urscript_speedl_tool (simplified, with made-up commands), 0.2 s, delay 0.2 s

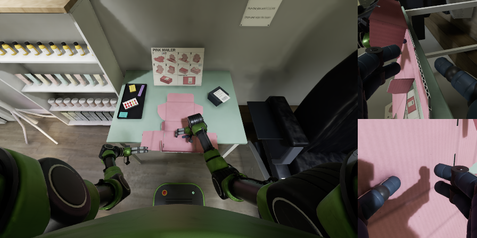R 12 901 385, -61 79 3, -79 -61 2, 40, tips 0 -29 146, 12 28 147, -12 28 147. L -226 931 291, 97 18 14, -20 96 18, 40, tips 0 29 145, 12 -28 146, -12 -28 146. Base. Head 0 60. Camera 936, 0 87 50, 100 0 0

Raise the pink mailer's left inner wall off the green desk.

right: speedl(in_tool([0.000, 0.000, 0.000, 0.00, 0.00, 0.00]), a=5)
right: rq_move(127)
right: set_thumb([0.000, -0.005, -0.009])
right: set_index([0.000, 0.000, 0.000])
right: set_middle([0.000, 0.000, 0.000])
left: speedl(in_tool([-0.061, -0.008, 0.006, 0.00, 0.00, 0.00]), a=5)
left: rq_move(174)
left: set_thumb([0.000, 0.000, 0.000])
left: set_index([0.000, 0.000, 0.000])
left: set_middle([0.000, 0.000, 0.000])
set_base([0.000, 0.000, 0.00])
set_head([0.00, 0.00])
